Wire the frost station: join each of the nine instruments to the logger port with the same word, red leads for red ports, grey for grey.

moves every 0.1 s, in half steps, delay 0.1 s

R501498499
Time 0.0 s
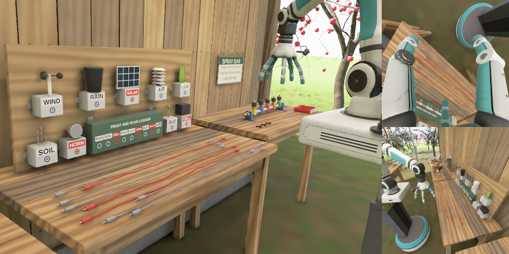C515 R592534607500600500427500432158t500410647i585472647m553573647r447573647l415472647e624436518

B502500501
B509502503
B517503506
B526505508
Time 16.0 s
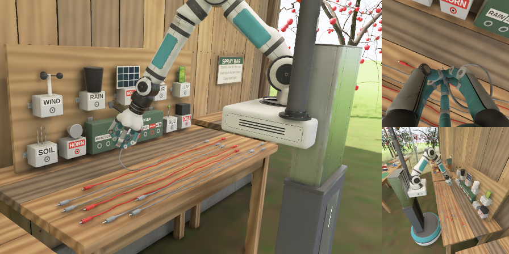C515 R431601561456589508586539533007t500490641i510497645m508510642r491509642l490497646e512459545

R575506606506534516500
R571508605506534516500
R567506603507534518500
R563508601505534519500
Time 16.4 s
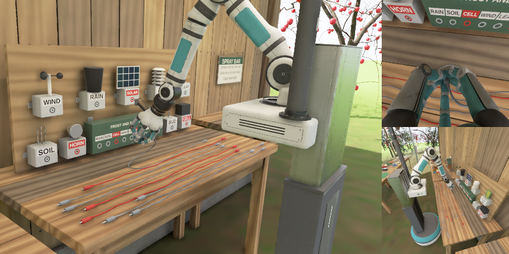C515 R447602584449583523586549513007t500490641i510497645m508509642r491509642l490497646e517457554

R559510602507534521500
R554512606505534522500
R548516608506534523500
R539520610506532523500
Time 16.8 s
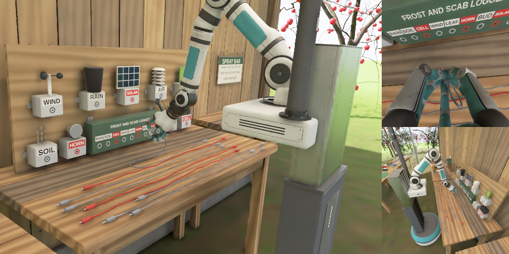C515 R459604607445573539578562494007t500490641i510497645m508509642r491509642l490497646e519460566

R528524609508530525500
R513528606508524525500
R496532599508518519500
R484532584507512515500
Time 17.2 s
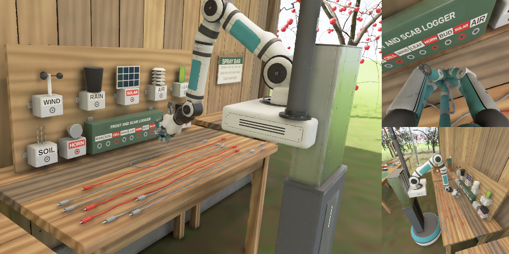C515 R463610631442561554563576483007t500490641i510497645m508509642r491509642l490497646e518471580

R474530563507508512500
R470522543506504508500
R475516526
R486508514
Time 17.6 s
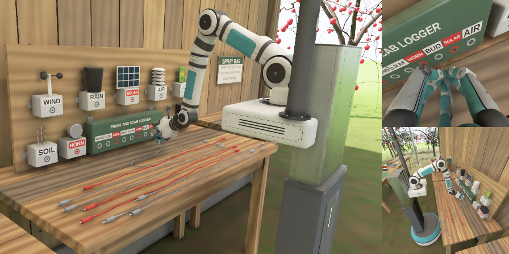C515 R457616644440554560557581483007t500490641i510497645m508509642r491509642l490497646e515483588

hold
R500500500
R502498499501500502500
hold
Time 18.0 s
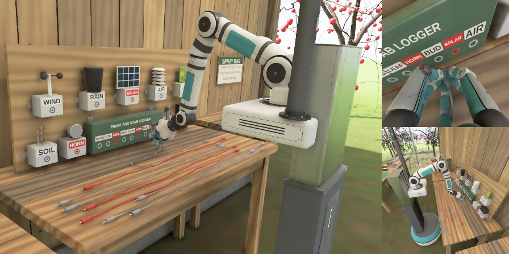C515 R456617645440554560556581484007t500490641i510497645m508509642r491509642l490497646e514485589

hold
hold
hold
hold
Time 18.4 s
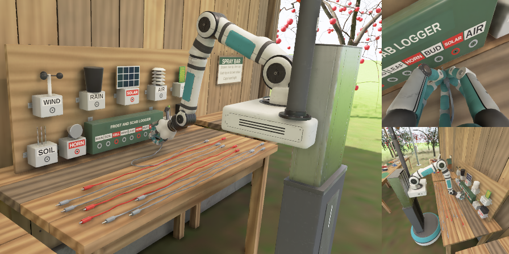C515 R456617645440553560556581484007t500490641i510497645m508509642r491509642l490497646e514485589

hold
hold
R500498503
R495498504
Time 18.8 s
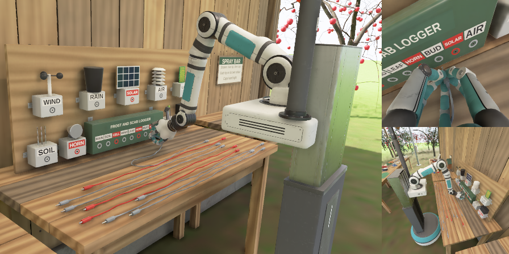C515 R456617645440553560556581484007t500490641i510497645m508509642r491509642l490497646e514485589

R494498505501498502500
R494498505
R494498505501500502500
R492498506501500502500
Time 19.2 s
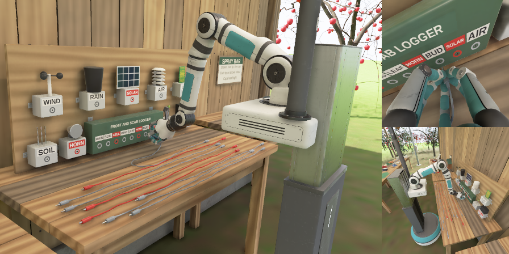C515 R454617646439552560556582485007t500490641i510497645m508509642r491509642l490497646e514486589

R492498506501498502500
R492498506
R494498505501500502500
R494498505
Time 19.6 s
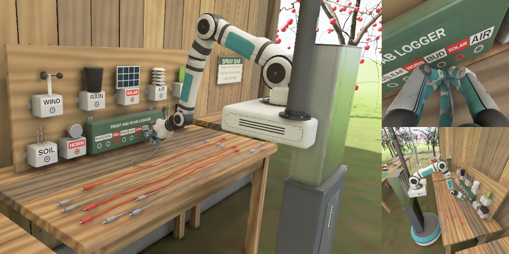C515 R452617648439551560555582486007t500490641i510497645m508509642r491509642l490497646e513487590

R492498506
R494498508
R494498508
R489498509
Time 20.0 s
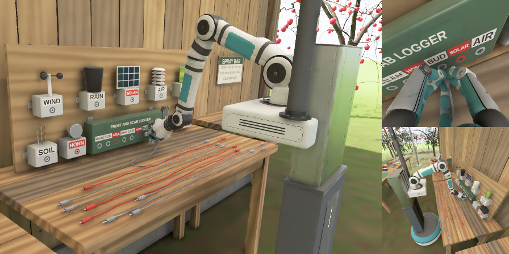C515 R450616649438551560555583486007t500490640i510498645m508510642r491509642l490497646e513488590

R489500509
R489500509
R489500509
R486500511
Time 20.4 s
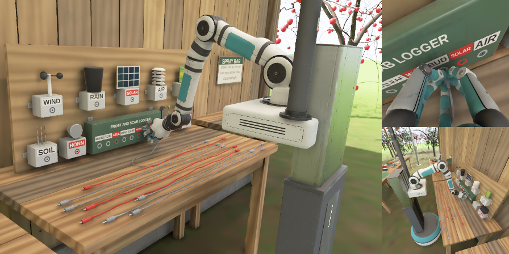C515 R449616650438551560555583486007t500491640i510498645m508510642r491509642l490497645e513489590

R485500513
R485500513
R483500514
R480500517
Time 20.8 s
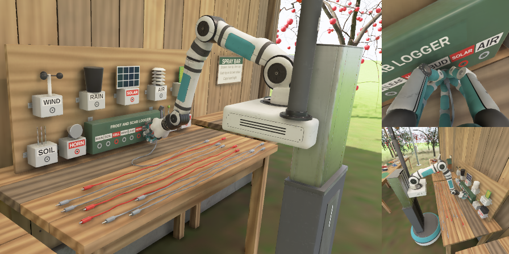C515 R448616651439551560555582486007t500491640i510498645m508510642r491510642l490498645e513489590

R477500519
R500502503500500500500
hold
hold
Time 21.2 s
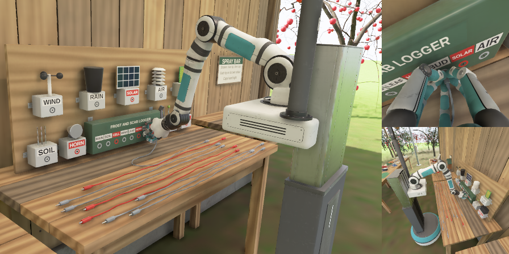C515 R448616651439551560555583486007t500491640i510499645m508510642r491510642l490498645e513489590

R497500503
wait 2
Rt500513491i467509472m483477479r518478479l533509472
R500500503t500506496i485504490m492490492r508490492l516504490
Rt500499500i499500500m500499500r500499500l501500500
Ri501500500m500501500r500501500l500500499
R501500502l500500499
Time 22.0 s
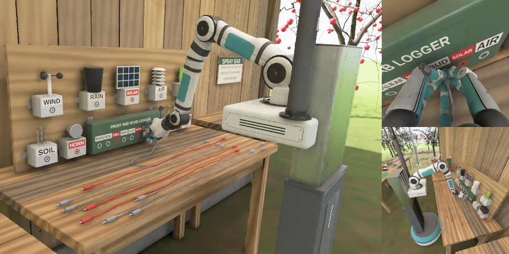C515 R448616651439551560555582486010t500490640i512498646m509511643r490510643l488497646e513489590

R506498498t500499500i500500499m500500499r500500499l500500499
R523494484t500498500i501500499m501501499r499501499l499500499
R541486468499500498500t500498500i501500499l499500499
R557470456496506493500
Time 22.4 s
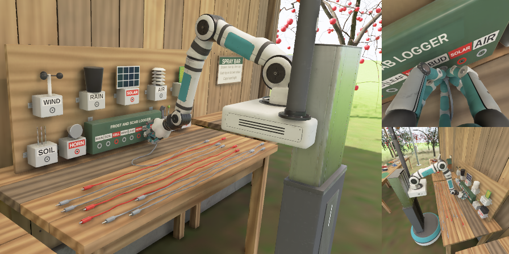C515 R451616649439552560555582486013t500488640i513498645m510512643r489512643l487497645e513488589

R563458453493514485500t500495503i504498501m501503502r499503502l496498501
R557452456496524480500t500493505i507496501m502504503r499505503l492497501
R547448463500534482500t500493505i507496501m502504503r499505503l493497501
R544448471500540484500t500495503m502503502
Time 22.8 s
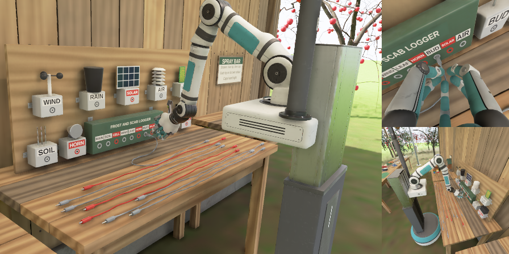C515 R463607639453559566561575476022t500482644i518495646m512515645r488515645l482495646e516474582

R548452483497544484500t500496502
R556460498493548488500m501502501r499501501
R560470510488552492500r499501501
R562480521485556497500l499499500
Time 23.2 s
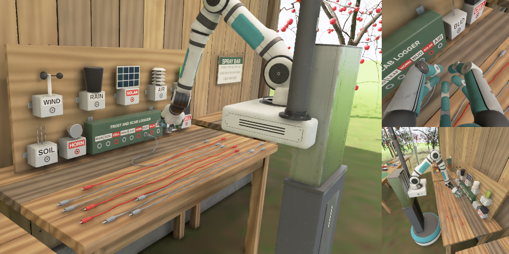C515 R475598637482565574556568453028t500478646i521493646m513518646r487518646l479494646e518464570

R560486528482558500500
R558492532477558506500
R555496535476560512500
R553498536474558516500
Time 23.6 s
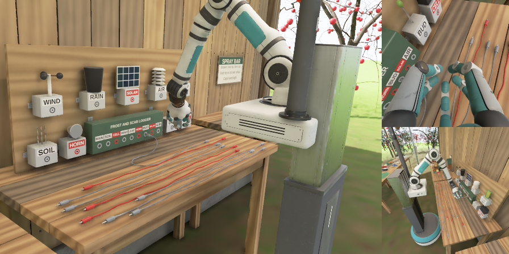C515 R488596642511576564528560425029t500477646i521493646m513518646r487518646l478493646e522460571

R552502538473556520500
R552506538472556523500
R552512538474556525500
R549518537475554529500
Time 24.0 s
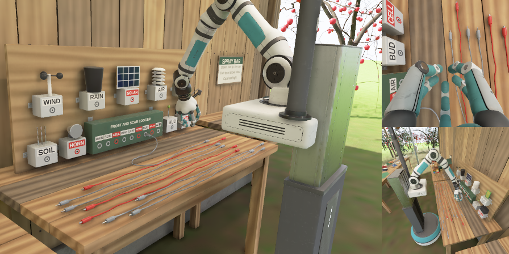C515 R500597650520589541484544412029t500477646i521493646m513518646r487518646l478493646e529460579

R549524537476552530500
R550536539479546525500
R548548539486536517500
R533546530492522509500
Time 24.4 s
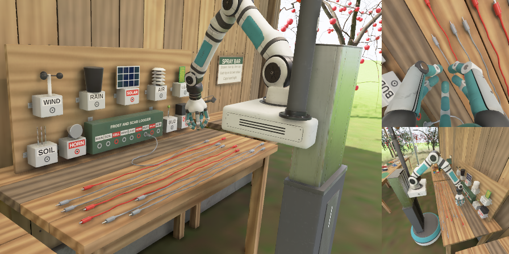C515 R510605658513597519446523419029t500477646i521493646m513518646r487518646l478493646e537464590

R521534519497510503500
R512518508499504498500
R504506502
R502500499500500500500
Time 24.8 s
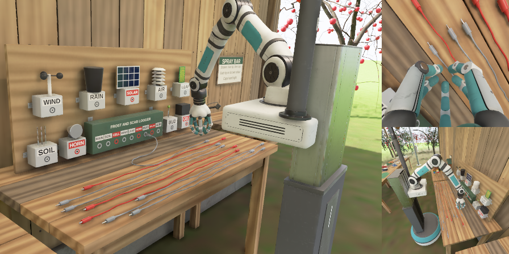C515 R514611662512598515439519423029t500477646i521493646m513518646r487518646l478493646e538470597

hold
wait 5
R500500497
hold
hold
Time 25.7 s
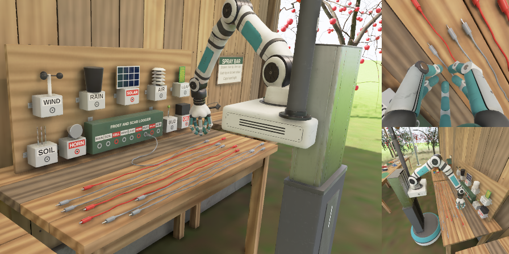C515 R514612661512598515439519423029t500477646i521493646m513518646r487518646l478493646e538470597

hold
R512516518
R523534538501498502500
R530542545
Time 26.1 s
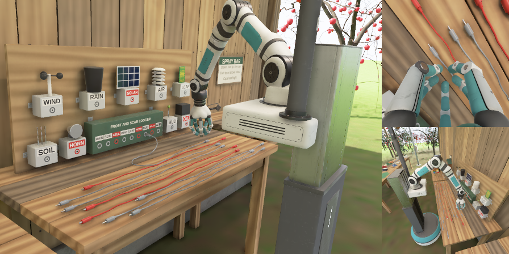C515 R515614664512598515440519423029t500477646i521493646m513518646r487518646l478493646e538472598

R529538541500498500500
R521534529
R514528517
R506520508501500502500
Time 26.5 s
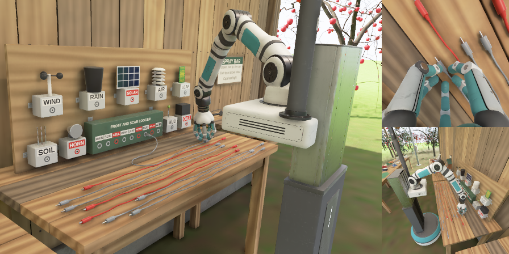C515 R521623672512598515441519422029t500477646i521493646m513518646r487518646l478493646e540480605

R503514503
R502510499
R503510497
R503510500t500498501
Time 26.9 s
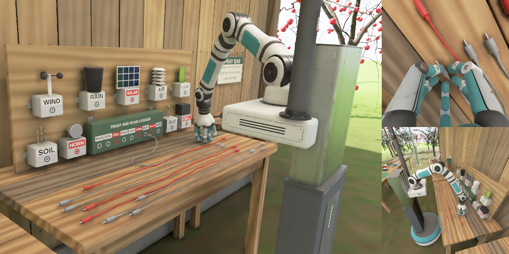C515 R521625673511598516440519422028t500478646i521493646m513518646r487518646l478493646e540483607

R504508502
R507508502500500500500
R508510504502500499500t500497502i499500500m499499500r501499500l501500500
R509510505503500497500t500500502i496501500m497496500r503496500l504501500
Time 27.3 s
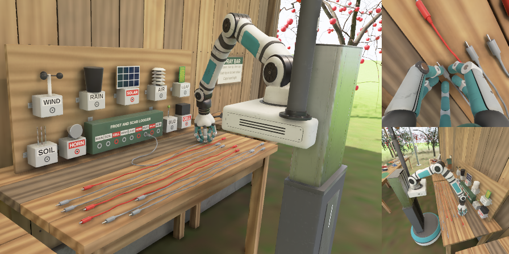C515 R522625674512598517441521422026t500481644i521493646m513518646r487518646l478493646e540484607

R511512507506500495500
R509512505508500494500t500496502i496501500m497496500r503496500l504501500
R509508505509500492500i495501500m501501500r502497500l504502500
R511508504509500492500m501502501r499501501l504502500
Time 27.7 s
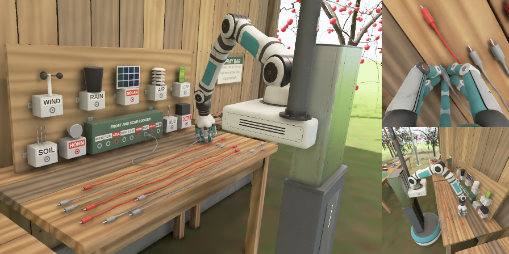C515 R523626676516596522442527423020t500480646i517494646m510514646r490513646l482494646e540484607

R508506504509500492500i495502500l504502500
R506502501508500494500i495502500l505501500
R506500501506500495500i497501500l505501500
R506496501i500500499l505501500
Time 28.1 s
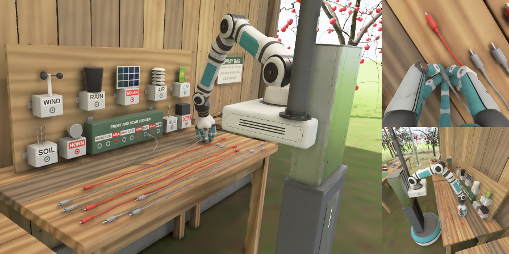C515 R524626677520594528443534425021t500477647i513496647m509514645r490513646l486496647e538485607

R503494500t500505498i492503495m498496498r504496497l507502496
R502490499t500517491i476508483m488482487r514482486l522507483
R500484497t500526483i464511469m480472473r521472472l533510469
R500480497t500524483i461513463m479471470r521471469l536512464
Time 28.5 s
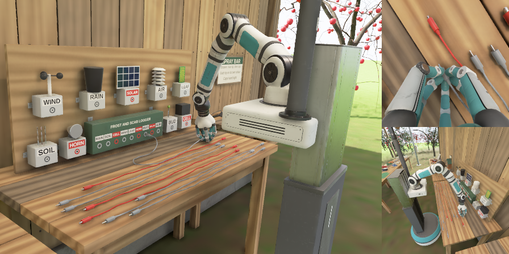C515 R525625677521593528444535425011t500485643i512496646m509511644r492509644l490496646e538484606

R502476499t500516489i460513462r520474472
R500470497t500515490i460512461m480474472
R499464496i461511463l534513467
R499474496i462511464m480474473r521476473l534514467
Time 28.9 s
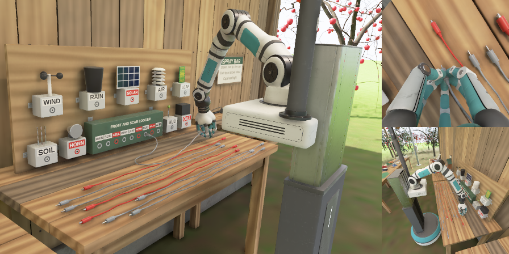C515 R524619677521593529444536426007t500488641i511498646m507510643r493507642l491496645e539480604

Rt500515490i461511463
hold
Rt500514491i460511462
hold
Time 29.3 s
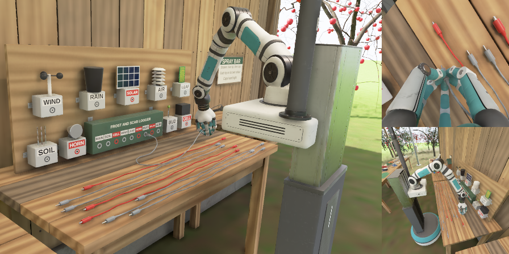C515 R524617677521593528444536425007t500488641i511497646m507510643r493508642l491496645e539478603

hold
hold
R489480499502486506500i461511462m480475473r522477473l534515467
R476464502505472512500
R472466500507460515500
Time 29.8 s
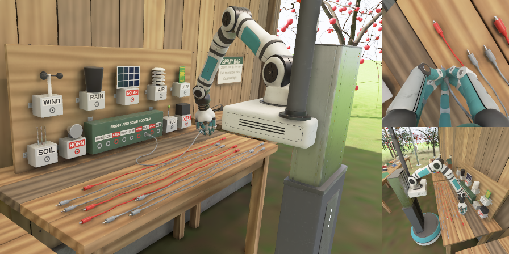C515 R523616677519594530446535423007t500488641i511497646m507510643r493508642l490496645e539477602

R475480498507454515500t500513491i460511461l534515466
R477488498507454515500
R479492499509458514500
R479496499510460512500
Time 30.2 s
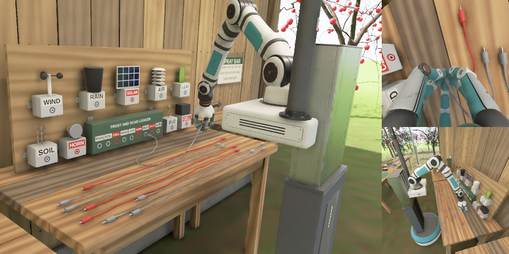C515 R516611677498593537469535411007t500488641i511497646m507510643r493508642l490497645e543470600

R477498498515460511500
R475498498519458510500t500512492i460511460m479475472
R472502495520456512500
R472504497523456512500
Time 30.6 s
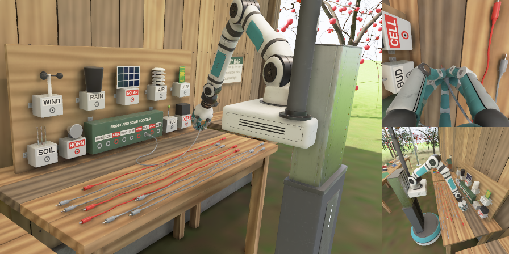C515 R510610678478587544494544410007t500488641i511497646m507510643r493508642l490497645e546470600

R473504499529456510500t500512493r523477473l534516466
R470506501536454509500
R467508504540454508500i459511459l534516465
R467510507545458507500
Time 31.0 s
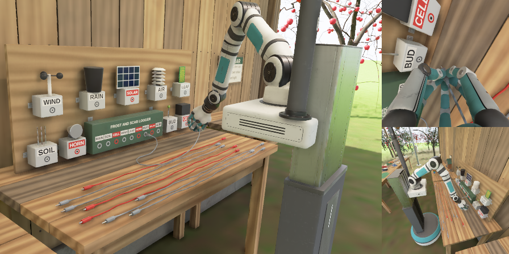C515 R503611678456575550519562424007t500488642i511497646m507510643r493508643l490497645e547473604

R466512512548462507500
R462518516549466506500
R461518519539474504500
R466516518522486505500t500511493i459511457r523477472
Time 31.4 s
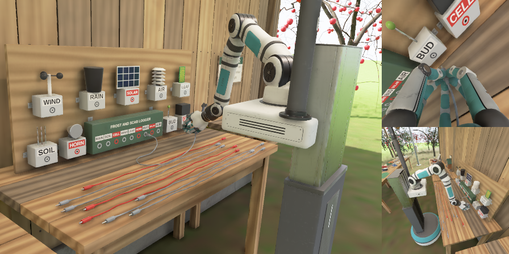C515 R494614681438554557534584458007t500488642i511497646m507510643r493508643l490497645e546485610

R476510515508494504500
R488506507503498500500
hold
hold
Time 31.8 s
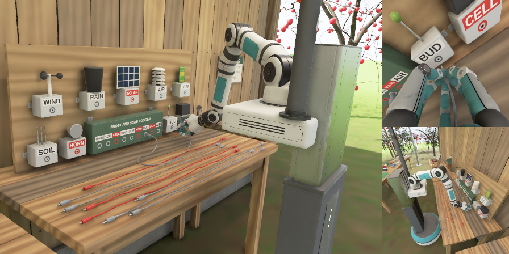C515 R489617685433547558536588470007t500488642i511497646m507510643r493508643l490497645e544493613

Rt500510494m479475472r524477472l534517464
hold
hold
Ri459511456
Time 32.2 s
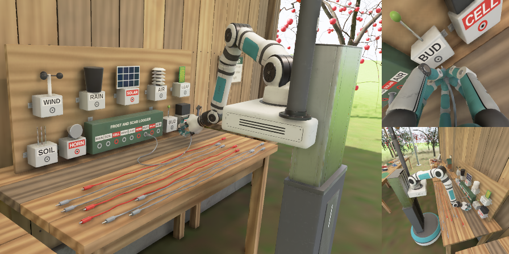C515 R489617685433547558536588470007t500488642i511497646m507510643r494508643l490498645e544493613

Rl534516464
hold
Ri458512455
Rt500509495
R498498501501500502500
R494498502503500503500
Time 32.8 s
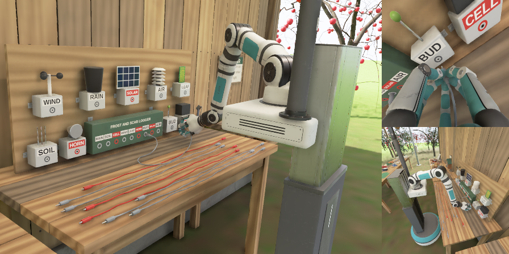C515 R489617685433547558535588470007t500488642i511497646m507510643r494508642l490498645e544493613

R493498504503500503500
R491498505503500503500
R491498505504500505500i458512454
R491498505r523477473
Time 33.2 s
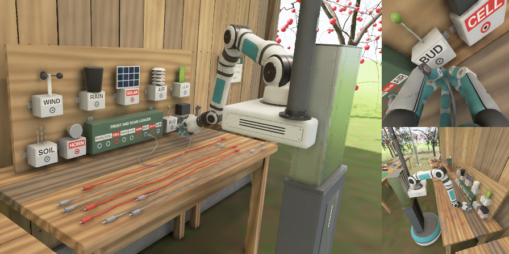C515 R487617686432544559533590471007t500488642i511497646m507510643r494508642l490498645e543494613

R493500504503500503500
R493498504i458512453
R491498505501500502500
R491496508t500508495l535516463
